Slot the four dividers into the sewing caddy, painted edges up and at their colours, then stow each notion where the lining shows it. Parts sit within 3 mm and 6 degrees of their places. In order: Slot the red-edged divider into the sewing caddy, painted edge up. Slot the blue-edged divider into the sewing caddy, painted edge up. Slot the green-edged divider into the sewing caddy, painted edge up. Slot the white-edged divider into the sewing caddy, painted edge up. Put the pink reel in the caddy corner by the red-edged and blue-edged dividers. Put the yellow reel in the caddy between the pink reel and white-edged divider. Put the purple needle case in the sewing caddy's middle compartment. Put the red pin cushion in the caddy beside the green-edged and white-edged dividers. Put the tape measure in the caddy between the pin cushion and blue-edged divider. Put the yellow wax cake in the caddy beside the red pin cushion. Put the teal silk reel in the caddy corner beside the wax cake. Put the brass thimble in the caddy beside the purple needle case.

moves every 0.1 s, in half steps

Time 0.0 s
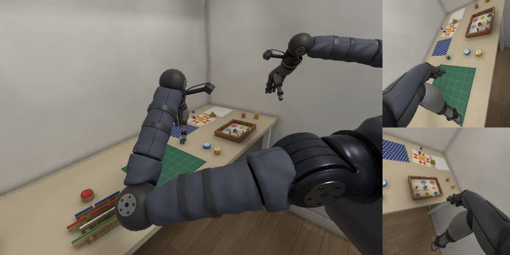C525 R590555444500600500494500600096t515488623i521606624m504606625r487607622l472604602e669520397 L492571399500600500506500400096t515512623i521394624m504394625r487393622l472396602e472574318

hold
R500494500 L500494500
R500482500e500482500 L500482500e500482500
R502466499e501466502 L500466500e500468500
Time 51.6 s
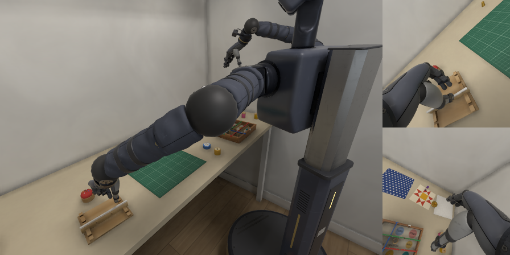C525 R562533530500600500440500580096t515488623i521606624m504606625r487607622l472604602e654502531 L429616367496600505567506426015t515468625i523439626m506438626r490459566l479460559e511528328

L497526499
L501512502
hold
hold
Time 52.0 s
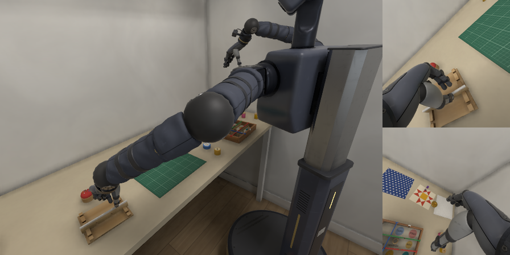C525 R562533530500600500440500580096t515488623i521606624m504606625r487607622l472604602e654502531 L429619367496600504567506426015t515468625i523439626m506438626r490459566l479460559e510531328

hold
L500506500
L500512500
L500522500
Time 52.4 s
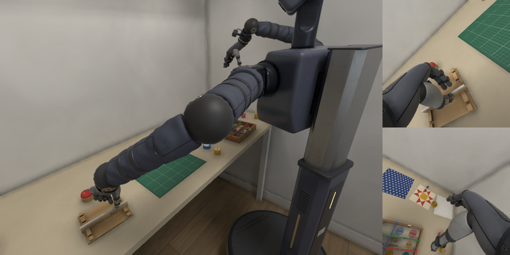C525 R562533530500600500440500580096t515488623i521606624m504606625r487607622l472604602e654502531 L429621367496600504567506426015t515468625i523439626m506438626r490459566l479460559e510532329

L502528499
L500524500503500501500
L500516500
hold
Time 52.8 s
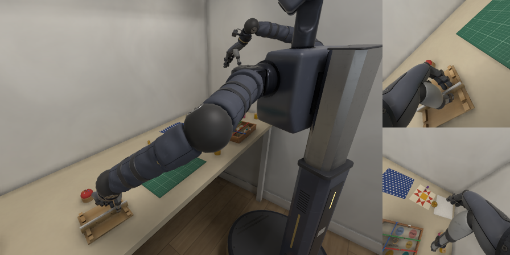C525 R562533530500600500440500580096t515488623i521606624m504606625r487607622l472604602e653502531 L429626367496600505567507426015t515468625i523439626m506438626r490459566l479460559e510536329

L500502500
hold
hold
Lt500494500i500505500m501506500
Li500506500
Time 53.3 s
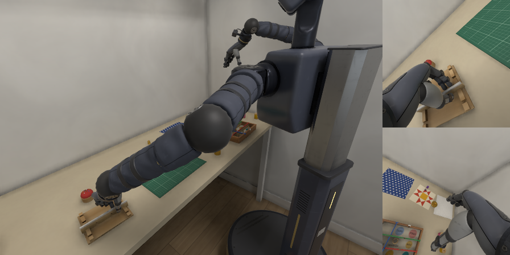C525 R562533530500600500440500580096t515488623i521606624m504606625r487607622l472604602e653502531 L429626367496600505567507426010t515466625i524440626m506441626r490459566l479460559e509537329

Lt500493499i500506499m500507499
Lt500494499i500507499m500507499
L500498500i500506500
L500488500t500497499i500501500m500502499
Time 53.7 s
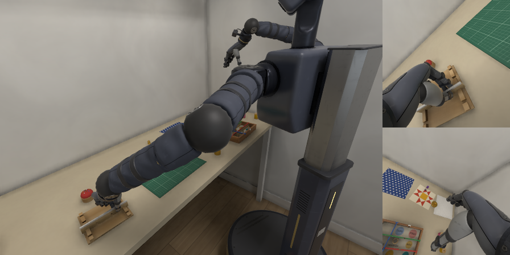C525 R562533530500600500440500580096t515488623i521606624m504606625r487607622l472604602e653502531 L429626367496600505567507426002t515463625i524446626m507446626r490459566l479460559e509537329

L500474500497500499500t501491497i499502499m499503498r500500498l500500499
L500450500496500498500t502486495i498503497m499504497r500500497l500500497
L501428502495500496500t502486495i499505497m499506497
L501420502494500494500t501486495i499507497m500507496r500500497
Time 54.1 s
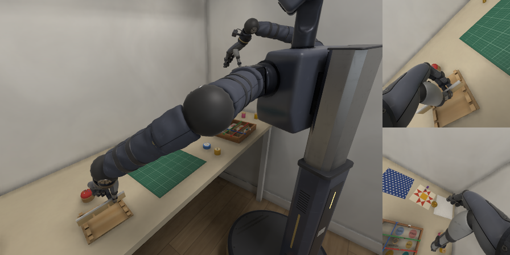C525 R562533530500600500440500580096t515488623i521606624m504606625r487607622l472604602e653502531 L429613367498600502568503426000t515461624i524445625m506446626r490459563l479460557e510527329

L499424503495500496500m500507497r500500497l501499498
L499444503496500498500t501487496l501499498
L500466500r500500497l501499498
L500484500r500500497l500500498
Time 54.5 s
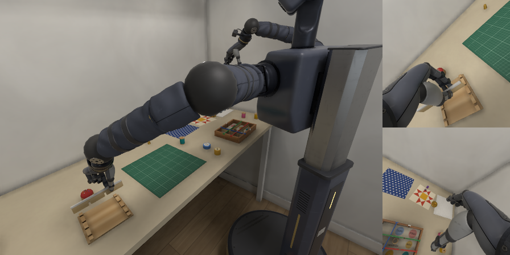C525 R562533530500600500440500580096t515488623i521606624m504606625r487607622l472604602e653502531 L429603367500600499568500426000t515461624i524446625m507446626r490459560l479459554e511518329

hold
Lr500499497l500500498
hold
B499500500
Lr499499499l500499499 B493500503
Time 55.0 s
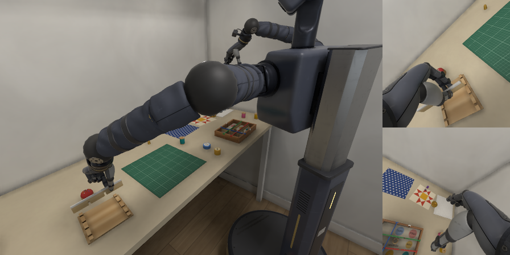C525 R562533530500600500440500580096t515488623i521606624m504606625r487607622l472604602e654502530 L429602367500600500568500426000t515461624i524446625m507446626r490459557l479459552e511518329

B481500509
B467500516
Lr500499499 B456499522
L504498488 B447499527
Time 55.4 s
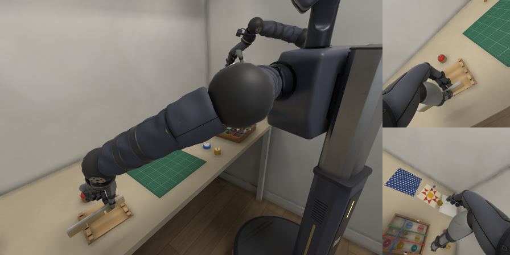C525 R563534514500600500436500577096t515488623i521606624m504606625r487607622l472604602e655502521 L439603343500600499571500430000t515461624i524446625m507446626r490458556l478458551e521518314

B442498528
R502500499 B440498528
B441498527
B444499524
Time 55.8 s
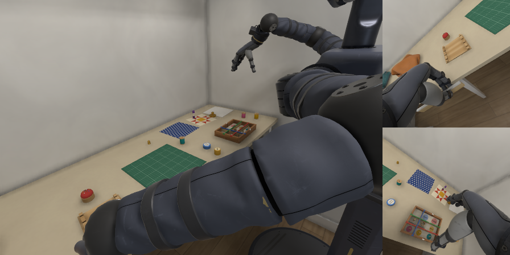C525 R568533486500600500430500571096t515488623i521606624m504606625r487607622l472604602e658502502 L459603306500600500577500437000t515461624i524446625m507446626r490457556l478458551e543518284

B452499521
L501500502499500498500 B462499518
L497500507 B474499513
B487500505
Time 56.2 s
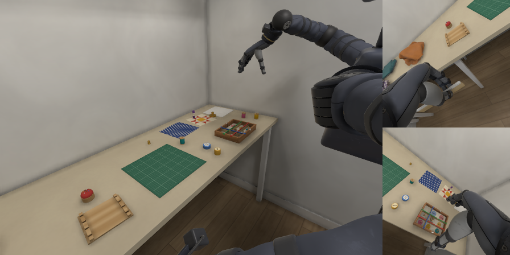C525 R572533470500600501426499568096t515488623i521606624m504606625r487607622l472604602e661502489 L472602285500600500580500441000t515461624i524446625m507446626r490457556l478458551e559518265

B502500504
R497504509 B516500513
B530500526
R493504504 L497502502 B541501538
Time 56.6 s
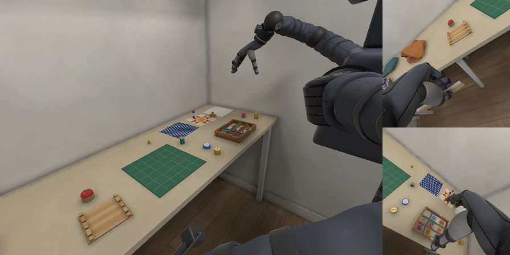C525 R562533474500600500423499564096t515488623i521606624m504606625r487607622l472604602e653502495 L471602285500600499583500444000t515461624i524446625m507446626r490457556l478458551e558517267

L497502499 B550502546
R493502500 Lt502487495m499508496l500500499 B557503551
B560503553
B560503552
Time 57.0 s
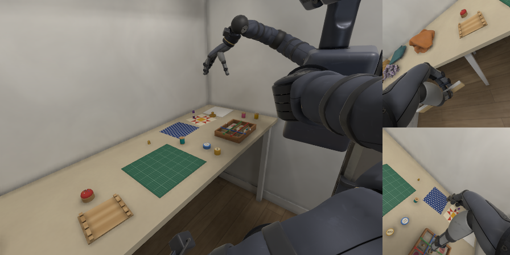C525 R527533480500600500414500551096t515488623i521606624m504606625r487607622l472604602e616502514 L468602278500600499591499458000t516461624i524446625m507446626r490457556l478458551e558518274

B557503548
B551502543
B541502535
L503500498 B529501526
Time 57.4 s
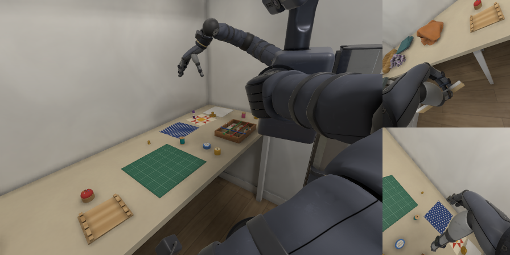C525 R498534481501600500408500540096t515488623i521606624m504606625r487607622l472604602e581502526 L466603273501600499595499470000t516461624i524446625m507446626r490457556l478458551e556518281

R508496497 B516501514
R511496498 L504498499 B505500502
R510496501 B500500494
B499500487
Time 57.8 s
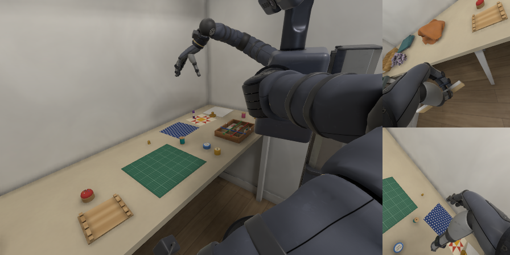C525 R497533481500600500408500539096t515488623i521606624m504606625r487607622l472604602e575502528 L465602273500600500596500470000t516461624i524446625m507446626r490457556l478458551e555518282

B500500480
B500500473
L496500505 B500500467
L499498503 B500500461
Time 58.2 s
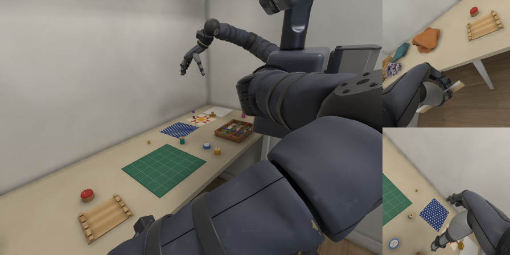C525 R504533490500600500412500547096t515488623i521606624m504606625r487607622l472604602e585502529 L453603286501600500593499462000t516461624i524446625m507446626r490457556l478458551e545518286

B500500456
R503500501 B500500450
R501500502500502500500 L498500501 B500500445
B500500440
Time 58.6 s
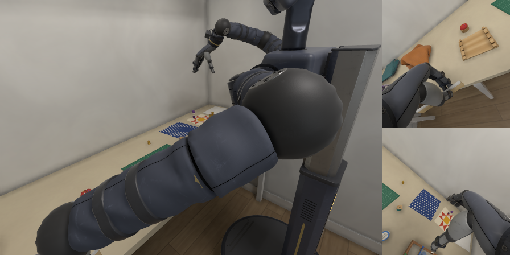C525 R517533501500600500420500559096t515488623i521606624m504606625r487607622l472604602e605502529 L439603306500600499586499450000t516461624i524446625m507446626r490457556l478458551e528517295

R501500502 B500500435
L501498502 B500500431
R503500501 B500500428
B500500425
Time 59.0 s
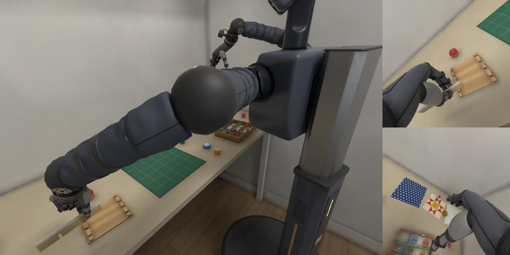C525 R543533517500600500436500577096t515488623i521606624m504606625r487607622l472604602e631502524 L421602346500600499572499431000t516461624i524446625m507446626r490457556l478458551e507517311

B500500422
B500500419
L501500502 B500500418
B500500417
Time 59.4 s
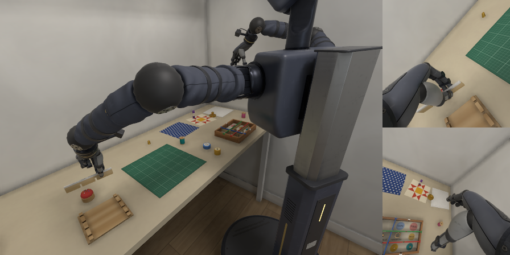C525 R574533526500600500457500590096t515488623i521606624m504606625r487607622l472604602e660502512 L412603391500600499553499415000t516461624i524446625m507446626r490457556l478458551e487517335

B500500417
B500500417
B500500418
B500500419
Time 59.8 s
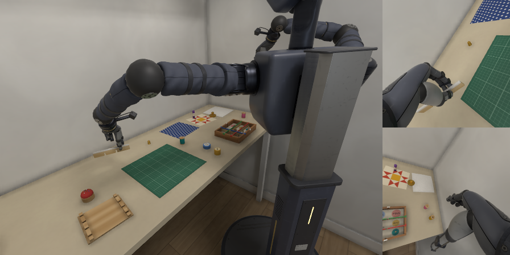C525 R606533527500600500482500598096t515488623i521606624m504606625r487607622l472604602e686502491 L415603438500600499529499404000t516461624i524446625m507446626r490457556l478458551e474517365

B500500421
B500500423
B500500426
B500500430
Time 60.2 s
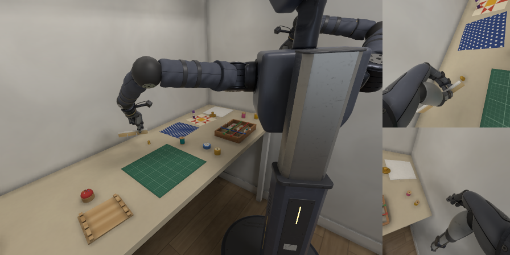C525 R635533521500600500505500600096t515488623i521606624m504606625r487607622l472604602e704502467 L429603479500600499506499400000t516461624i524446625m507446626r490457556l478458551e469517394

L499500498 B500500434
B500500438
B500500443
B500500448
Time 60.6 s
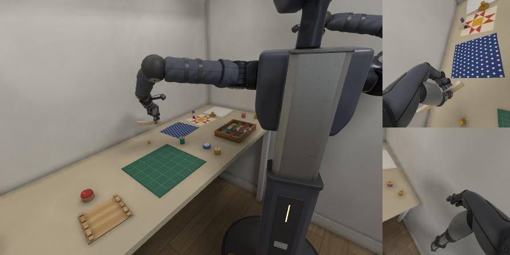C525 R656533512500600500523500597096t515488623i521606624m504606625r487607622l472604602e715502445 L446603508500600499488499401000t516461624i524446625m507446626r490457556l478458551e469517419

L499498498 B500500454
B500500460
L499500498 B500500466
R498500501 L499500498 B500500472
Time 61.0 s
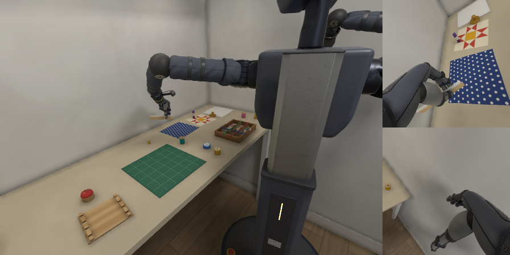C525 R669533504500600500535500594096t515488623i521606624m504606625r487607622l472604602e719502429 L459602525499600499476499403000t516461624i524446625m507446626r490457556l478458551e473517435

L499500498 B500500478
B500500485
R498500501 L499500498 B500500492
B497500494
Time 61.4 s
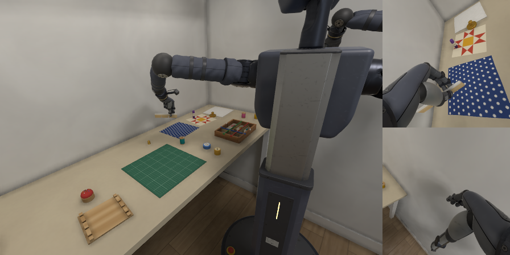C525 R673534501500600500539500592096t515488623i521606624m504606625r487607622l472604602e720502423 L464602530499600499472499404000t516461624i524446625m507446626r490457556l478458551e474517440

B489501483
R499498496 B477501465
L502498496 B469502452
L500496493 B467502451
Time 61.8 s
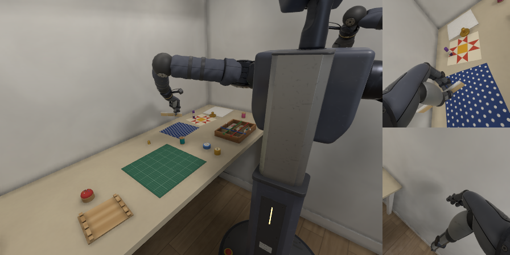C525 R678533482500600500549500587096t515488623i521606624m504606625r487607622l472604602e717502404 L474603536499600500461499408000t516461624i524446625m507446626r490457556l478458551e474518444

B473501460
B484501479
L500504507
R503506512 L500504507
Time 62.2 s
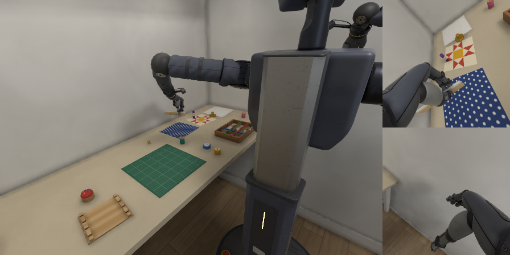C525 R678533472500600500554500584096t515488623i521606624m504606625r487607622l472604602e712502387 L478603537499600500456499410000t516461624i524446625m507446626r490457556l478458551e473517447

hold
hold
R498496494
hold
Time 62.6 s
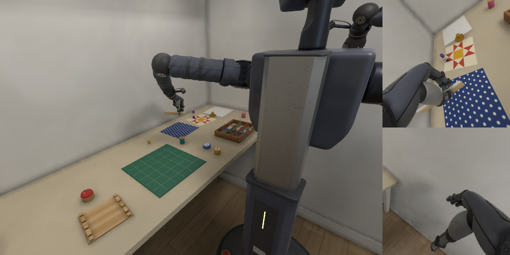C525 R679533472500600500554500584096t515488623i521606624m504606625r487607622l472604602e712502388 L478602537499600500456499410000t516461624i524446625m507446626r490457556l478458551e473518447

hold
hold
hold
hold
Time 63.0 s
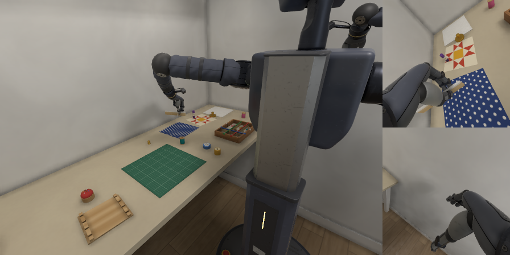C525 R679533473500600500554500584096t515488623i521606624m504606625r487607622l472604602e712502388 L478603537499600500456499410000t516461624i524446625m507446626r490457556l478458551e473518447

L506500498500508500500
L515500497500518500500
L528500496500532500500
L541500493502546499500
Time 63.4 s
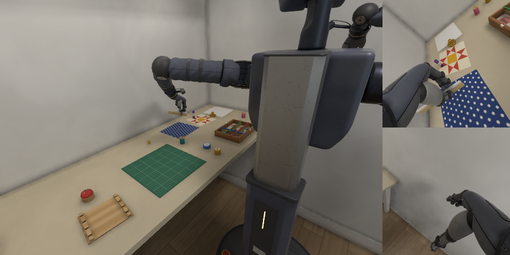C525 R679533473500600500554500584096t515488623i521606624m504606625r487607622l472604602e712502388 L483603536499600500440500420000t516461624i524446625m507446626r490457556l478458551e473521447

L549502492502556499500
L554502491499560498500
L554502491499562498500
L555502493501562497500
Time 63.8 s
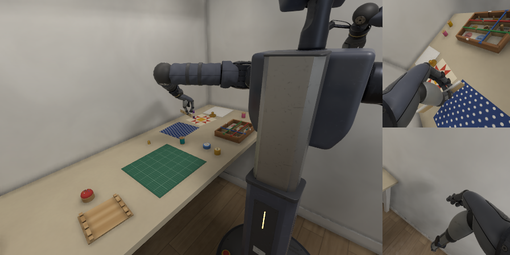C525 R679533473500600500554500584096t515488623i521606624m504606625r487607622l472604602e712502388 L494603534500600501410501455000t516461624i524446625m507446626r490457556l478458551e473527452

L555502493501562497500
L554500491499562498500e510506548
L553500489499562498500e512502552
L554502491499562498500
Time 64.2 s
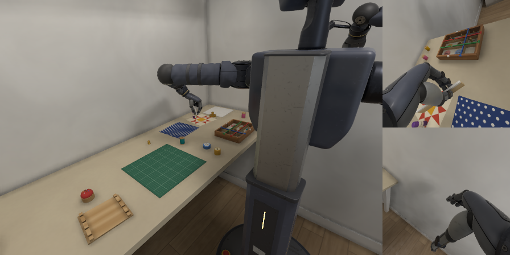C525 R679533473500600500554500584096t515488623i521606624m504606625r487607622l472604602e712502388 L506603532502600500400502502000t516461624i524446625m507446626r490457556l478458551e475530462

L555502493500562500500
L555502493500562500500
L554502491499562498500
L554502491499562498500
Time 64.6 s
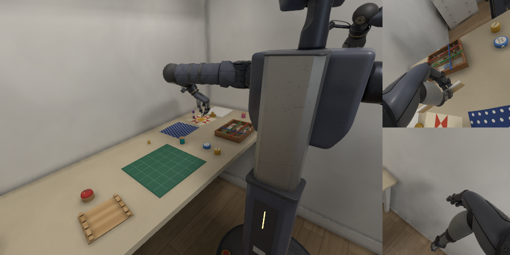C525 R679533473500600500554500584096t515488623i521606624m504606625r487607622l472604602e713502388 L518604530503600499412503548000t516461624i524446625m507446626r490457556l478458551e479530473

L554500491497562499500
L554500491497562499500
L555502493499562498500
L555502493499562498500
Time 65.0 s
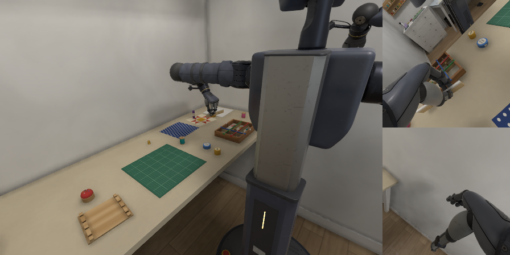C525 R679533473500600500554500584096t515488623i521606624m504606625r487607622l472604602e712502388 L530604528502600497445504583000t516461624i524446625m507446626r490457556l478458551e486531486

L556502490498562501500
L556502490498562501500t503487496
L555500493497562499500
L555500493497562499500
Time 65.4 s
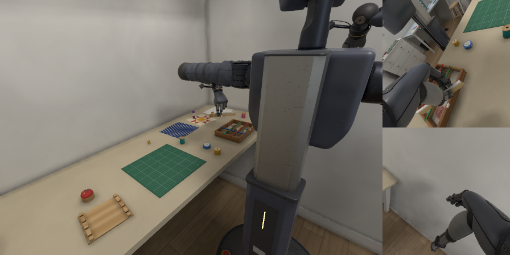C525 R679533473500600500554500584096t515488623i521606624m504606625r487607622l472604602e712502388 L543604526500600495490505599000t516461625i524445625m507446626r490457556l478458551e495533497

L556502490498562501500
L556502490500562500500
L554500491500562500500
L554502491498560501500
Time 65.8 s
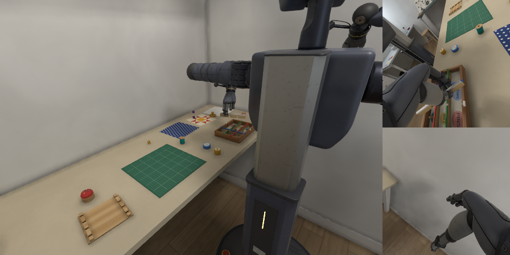C525 R679533473500600500554500584096t515488623i521606624m504606625r487607622l472604602e712502388 L555605524497600495537506593000t516461625i524445625m507446626r490457556l478458551e506535506

L549508492498556501500e555504536
L543514493498548501500e547500529
L528526496500532500500
L514540496500518500500
